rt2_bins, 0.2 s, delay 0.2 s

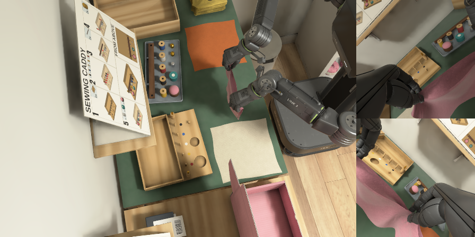R 600 -20 191, 0 0 -100, 100 0 0, 0, tips 12 34 105, 17 45 105, 2 43 107, -10 39 102, -23 40 92. L 615 138 187, 0 0 -100, -100 0 0, 0, tips 14 -35 105, 17 -47 105, 4 -43 106, -11 -38 103, -23 -40 91. Base. Camera 893 640 1458, -3 -36 -93, -98 20 -4

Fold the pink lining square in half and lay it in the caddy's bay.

0 120 146 134 128 128 126 255 128 128 128 128 128 128 128 128 128 128 128 128 128 128 128 127 146 134 127 128 125 255 128 128 128 128 128 128 128 128 128 128 128 128 128 128 128 128 128 128
